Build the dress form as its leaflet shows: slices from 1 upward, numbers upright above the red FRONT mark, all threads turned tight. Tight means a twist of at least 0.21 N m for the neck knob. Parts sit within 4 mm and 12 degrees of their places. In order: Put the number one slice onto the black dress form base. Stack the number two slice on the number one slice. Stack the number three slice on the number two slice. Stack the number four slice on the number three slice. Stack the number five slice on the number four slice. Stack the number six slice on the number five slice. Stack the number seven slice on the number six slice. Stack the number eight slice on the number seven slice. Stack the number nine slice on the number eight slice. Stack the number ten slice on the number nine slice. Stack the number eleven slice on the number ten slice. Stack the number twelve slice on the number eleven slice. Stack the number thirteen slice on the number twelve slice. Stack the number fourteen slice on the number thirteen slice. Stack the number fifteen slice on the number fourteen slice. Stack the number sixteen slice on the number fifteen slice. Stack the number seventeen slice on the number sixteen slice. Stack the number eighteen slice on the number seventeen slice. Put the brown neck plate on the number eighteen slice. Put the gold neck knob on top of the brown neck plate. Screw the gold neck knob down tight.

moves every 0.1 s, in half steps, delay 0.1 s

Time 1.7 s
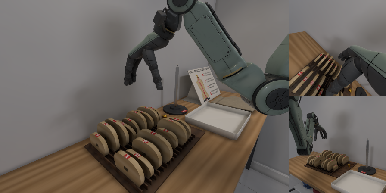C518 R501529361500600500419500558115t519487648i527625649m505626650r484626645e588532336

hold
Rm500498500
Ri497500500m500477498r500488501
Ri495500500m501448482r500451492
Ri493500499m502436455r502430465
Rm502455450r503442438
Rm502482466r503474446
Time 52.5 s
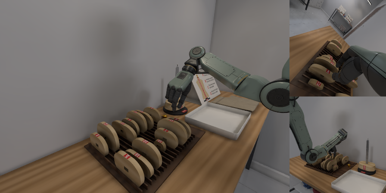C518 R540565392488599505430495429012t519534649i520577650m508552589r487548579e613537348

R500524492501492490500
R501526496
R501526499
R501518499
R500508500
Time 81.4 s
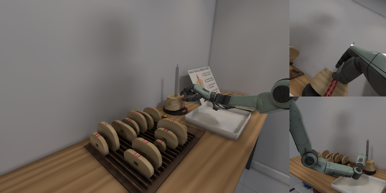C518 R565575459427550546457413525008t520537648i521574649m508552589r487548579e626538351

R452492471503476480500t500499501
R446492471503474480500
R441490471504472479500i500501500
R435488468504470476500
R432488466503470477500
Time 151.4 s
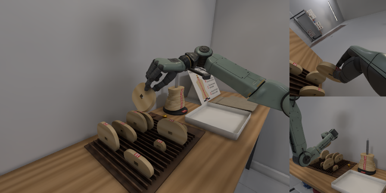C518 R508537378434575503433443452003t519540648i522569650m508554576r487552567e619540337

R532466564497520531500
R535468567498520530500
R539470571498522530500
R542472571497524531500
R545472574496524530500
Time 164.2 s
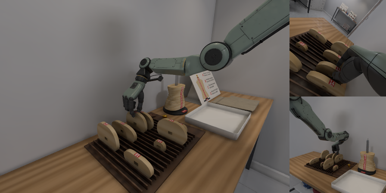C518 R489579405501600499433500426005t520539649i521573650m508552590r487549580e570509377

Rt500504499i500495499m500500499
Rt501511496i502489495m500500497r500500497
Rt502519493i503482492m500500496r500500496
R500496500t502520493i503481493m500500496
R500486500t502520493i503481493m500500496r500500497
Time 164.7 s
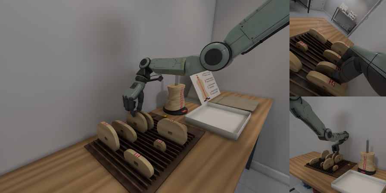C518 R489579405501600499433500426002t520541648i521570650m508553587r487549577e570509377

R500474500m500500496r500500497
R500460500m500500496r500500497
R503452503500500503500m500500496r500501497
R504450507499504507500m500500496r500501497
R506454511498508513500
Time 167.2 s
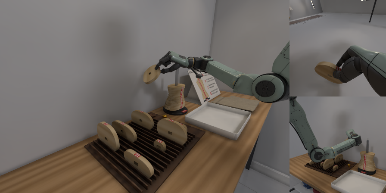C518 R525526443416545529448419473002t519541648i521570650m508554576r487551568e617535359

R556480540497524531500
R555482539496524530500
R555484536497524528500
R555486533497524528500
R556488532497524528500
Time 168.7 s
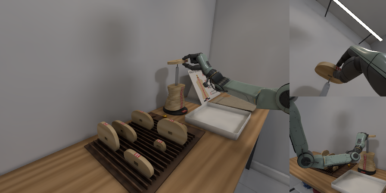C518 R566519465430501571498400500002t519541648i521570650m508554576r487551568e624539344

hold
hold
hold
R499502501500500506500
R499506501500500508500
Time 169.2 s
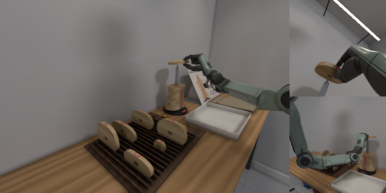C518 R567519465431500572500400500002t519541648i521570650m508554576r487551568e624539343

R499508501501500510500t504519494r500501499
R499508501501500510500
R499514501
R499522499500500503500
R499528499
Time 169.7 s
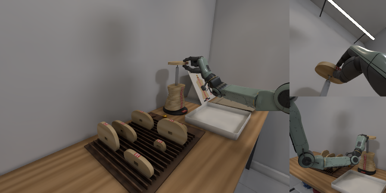C518 R567523465431494572508400500002t520541648i521570650m508554576r487552567e624539345

R500528500
R500528500
R500524500
R500514500
hold
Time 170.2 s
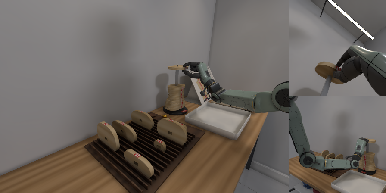C518 R567530465431494572508400500002t520541648i521570650m508554576r487552567e623539347

R500500500
hold
R500500500t502514496i502485495
R500502500t501505499i501495499
R500504500t500499500i500501500
R500504500
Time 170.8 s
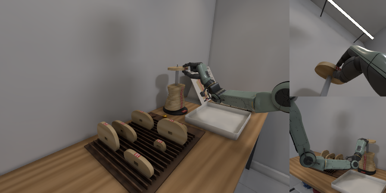C518 R567530465431494572508400500003t519541648i521571650m508554576r487552567e623539347

R500504500499500499500t500499500
R499504501494500494500i500501500
R499508501490500490500t500498500i499503500
R499516501487500487500t501495500i499506500m500499503r500498504
R499528501486500489500t500494500m500498505r500497507
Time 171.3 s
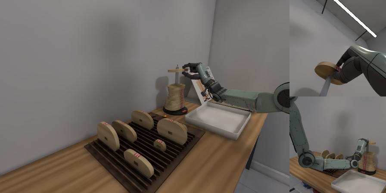C518 R566532465431502572502400505007t519538649i521574650m508554576r487552567e624539345

R499542501486500489500t501495500m500499509r500498509
R497548503487500487500m500501506r500499507
R497544503487500487500m500501505r500500505
R497536503487500487500t500501500
R499530501m500500503r500500502
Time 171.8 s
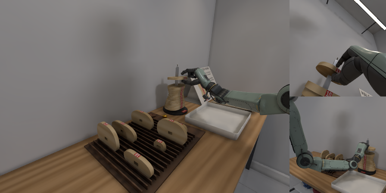C518 R566544466432519571491402518016t520531649i520578650m508553586r487549578e624539343

R500524500497500497500t500502500
R500524500t500502500m500500502
R500522500t500503500m500500502
R504514496
R507506490t499502499
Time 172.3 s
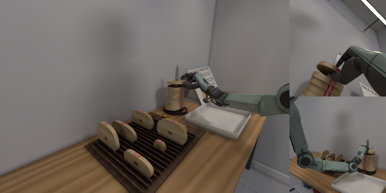C518 R566551466432522570489403520013t520533649i520578650m508553589r487549580e624539344

R510508487
R511510489
R510514490
R510514490
R510512490
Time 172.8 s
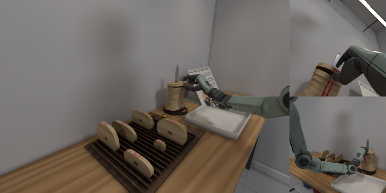C518 R568554463432522570489403520012t519534648i520578650m508553589r487549580e625540342

R510508487
R514504483t500500501
R519498482
R513498487
hold
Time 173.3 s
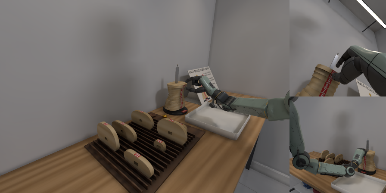C518 R573555459432522570489403520012t519534649i520578650m508553589r487549580e626540337

R500500500
hold
R497498497
R483498483501498499500
R466496466503494494500
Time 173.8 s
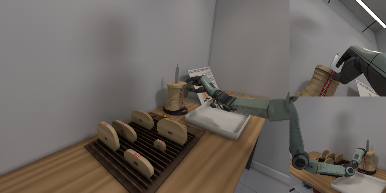C518 R572555458432522570488403520012t519534649i520578650m508553589r487549580e626540337

R448496456501490490500
R432496449503486489500
R420496447504480487500
R414498447503476486500
R410498448503474483500
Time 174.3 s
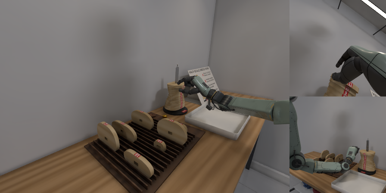C518 R552554443425529560474404514012t519534649i520578650m508553589r487549580e626540330

R407498448504472482500
R406498450506468480500
R407500451504468479500
R408502453504468479500
R410500451504468479500
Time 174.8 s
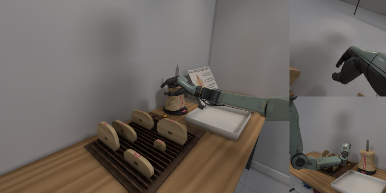C518 R526555429418542540454411500012t519534649i520578650m508553589r487549580e624540335

R411500453503468477500
R415500454504468476500
R418500454504468476500
R423502456504470476500
R427502454506472475500
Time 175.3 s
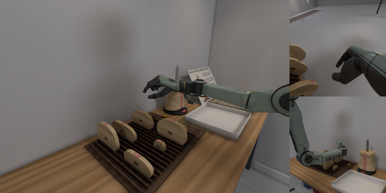C518 R503556415421558519439423481012t519534649i520578650m508553589r487549580e616538345

R430500454504472473500
R432498454504474473500
R434500456506474472500
R438502454506476472500
R441500454506478472500
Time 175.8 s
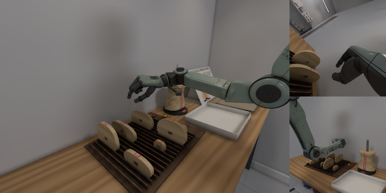C518 R486558403434575506429440462012t519534649i520578650m508553589r487549580e605535352

R445500456506478472500
R449500457506478472500
R452502457509480472500
R455502457509482472500
R459502459507482473500
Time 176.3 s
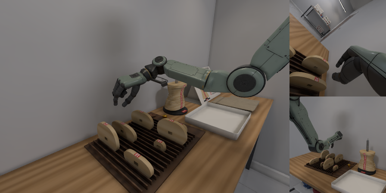C518 R473559390456590501425464444012t519534649i520578650m508553589r487549580e588528359

R462502459506484475500
R466504460506486475500
R469506463507486476500
R475508466506488477500
R479510467506488480500
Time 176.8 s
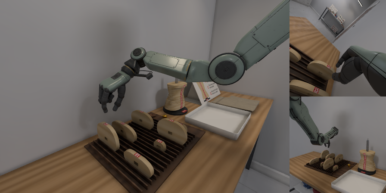C518 R464561379481598502428488431012t519534649i520578650m508553589r487549580e568516361

R482512473506490483500
R485516476504492484500
R489520480503494489500
R493522487503496492500
R496524493
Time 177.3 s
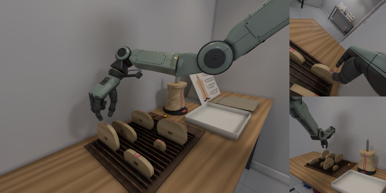C518 R460567373494600505433500426012t519534649i520578650m508553589r487549580e559508360

R500524497
R501518499
R500508500
hold
hold
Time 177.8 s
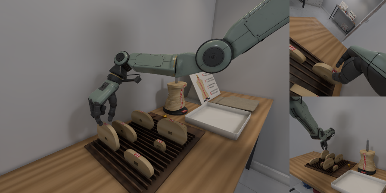C518 R460571372494600506433500426012t519534649i520578650m508553589r487549580e559508360

hold
R501510501
R501518501
R499524501
R499524501
R500520500
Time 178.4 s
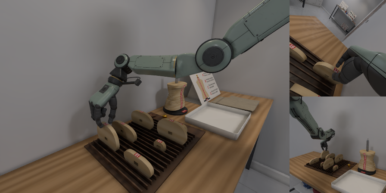C518 R460574372494600506433500426012t519534649i520578650m508553589r487549580e558507360

R500512500
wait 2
R500500500
hold
Rt500503500i500497500
Rt501506500i501494500
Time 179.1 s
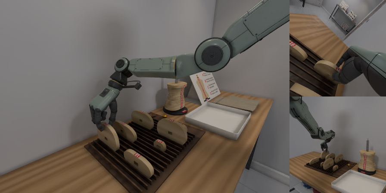C518 R460577372494600506433500426012t519534649i520578650m508553589r487549580e558507360

Rt500506500i501494500
Rt500506500i501494500
Rt500506500i501494500
Rt500505498i500495498
Rt501512495i502488495m500499497r500500497
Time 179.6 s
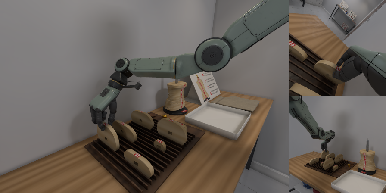C518 R460577372494600506433500426003t520540650i521572651m508553590r487549580e558507360

Rt502519492i503481492m500499496
R500498500t502520493i503480493r500500496
R500490500i503481493m500500496r500500497
R500480500m500500496r500500497
R500468500m500500496r500500497
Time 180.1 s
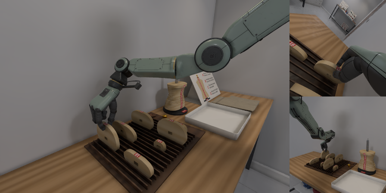C518 R460577372494600506433500426001t520541648i521571650m508552585r487549575e558507360

R501456501m500500496r500501497
R503452506499502504500
R504454510499502507500m500500496r500501497
R508458517497504511500
R508458523498506516500m500501497r500501497
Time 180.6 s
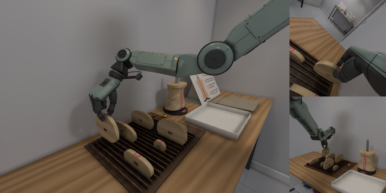C518 R461566374491599505432497427001t519541648i521571650m508553579r487550571e561510360

R513462527497506520500
R514462531497508523500
R520464534497510525500
R527464536498510527500
R531466540498512530500
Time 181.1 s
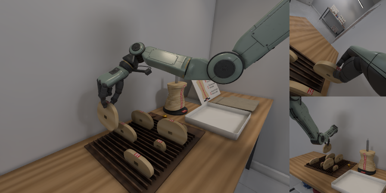C518 R463554381471596505429482432002t519541648i521571650m508554576r487551568e571518361

R534466540497512531500
R538466541497514531500
R541466544498516533500
R548468546497516534500
R552468547497518534500
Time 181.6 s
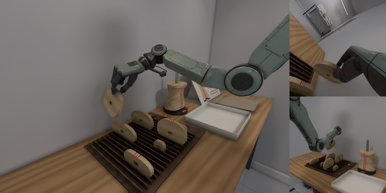C518 R472544393446584508429460442002t519542648i521571650m508554576r487551568e588528359

R555468547498518533500
R558468547498518533500
R559470549496520532500
R563472550496522532500t504519494r500501499
R565472551497522531500
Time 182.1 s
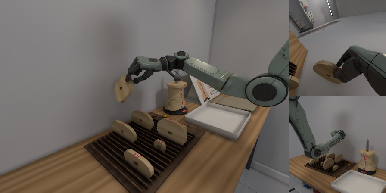C518 R487534406425563518437437455002t519542648i521571650m508554576r487551568e605535353

R566472553497522531500
R569474556496524530500
R570476557497524528500
R570476560497526528500
R570478563496526530500
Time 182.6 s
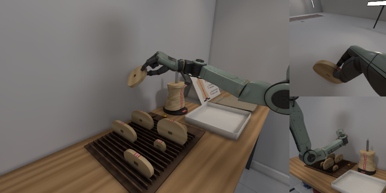C518 R505525422415541533449419470001t520542648i521571650m508554576r487552567e616538346

R570480563494526528500
R573482563496526527500
R575484561496526527500
R576484560496526527500
R577488556494524525500
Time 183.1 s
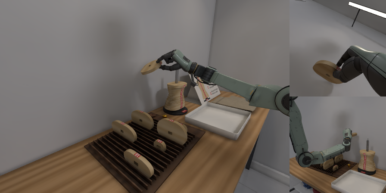C518 R526519440417521552467407485001t520542648i521571650m508554576r487552567e621539341

R579492554494524523500
R577496550494524523500
R579498546496522521500
R576500540497518520500
R570504534497516517500
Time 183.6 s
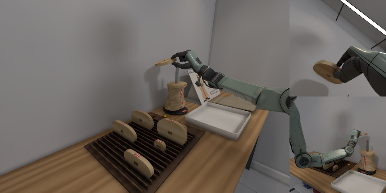C518 R548516455427507568486401495001t520542648i521571650m508554576r487552567e623540339

R562510529497514514500
R555514524497514511500
R542512517497510508500
R530510510499506507500
R517508506499504504500
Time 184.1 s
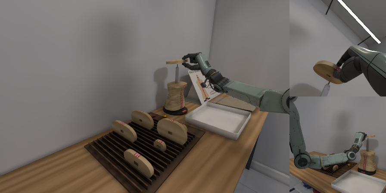C518 R565518463435501576498400499001t520542648i521571650m508554576r487552567e625540339

R508504503
hold
R500500500
hold
hold
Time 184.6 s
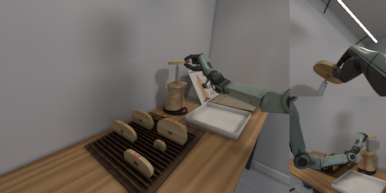C518 R568519463437501577499400500001t520542648i521571650m508554576r487552567e625540339

R497506503503500509500
R497512503506502514500
R497520503504502510500
R499524501
R500526500
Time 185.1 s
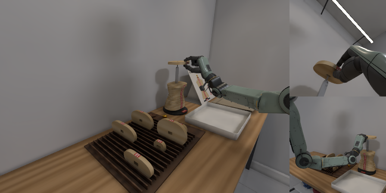C518 R568522464438495578506400498001t520542648i521571650m508554576r487552567e624540341

R501528499
R500528500
R500526500
R500514500
hold
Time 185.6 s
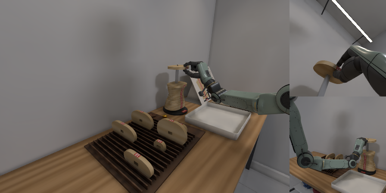C518 R568529464438494578506400498002t520542648i521571650m508554576r487552567e623539343

hold
hold
R499502499t502515495i502486495
R500504500t501505499i501495499
R500504500t500499500i500501500
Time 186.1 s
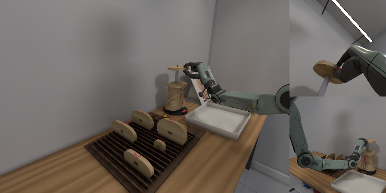C518 R567530464438495578506400498002t519541648i521571650m508554576r487552567e623539343

R500504500499500499500
R499506501492500494500t500499500
R497508503485500487500i500501500
R497514503482500484500t500498500i499503500
R499526501480500486500t501495500i499505500m500500502r500498504
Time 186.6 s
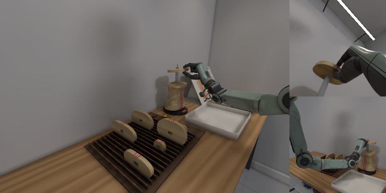C518 R567532465437505578500400506005t519539649i521573650m508554576r487552567e624540340

R499538504480500486500t500495500m500497505r500497507
R499544504483500486500t501496500m500499508r500497508
R499538501489500491500m500500505r500499507
R499528499m500500503r500500505
R499524499m499500503
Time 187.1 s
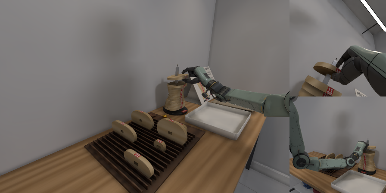C518 R567543465439522576489403520013t520532649i520578650m509552583r487548577e625540337

R500520500t500501500r500500502
R504516496m500500503
R509508492m500500503
R510504487t499502500
R510504487m500501502
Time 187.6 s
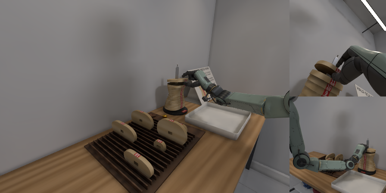C518 R567547464439522576489403520012t520534649i520578650m508551587r487548579e625540337

R510506490
R510510490t500501499
R510514490
R510512487
R514504483
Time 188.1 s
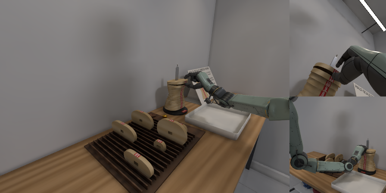C518 R570550461439522576489403520011t519535648i520578650m508552589r487548579e626540334

R517500480t500499501
R510498487
R504498496
hold
hold
